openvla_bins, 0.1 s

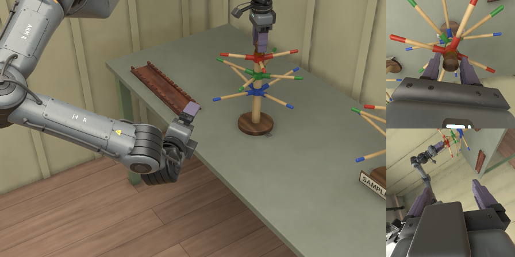R -15 -9 1268, 25 -43 87, -32 81 49, 94. L 220 -277 1755, 3 80 59, -21 -58 79, 45. Base. Camera 1156, -3 -80 -59

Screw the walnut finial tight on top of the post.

128 128 128 128 128 128 255 128 128 128 128 129 129 13 128 128 128
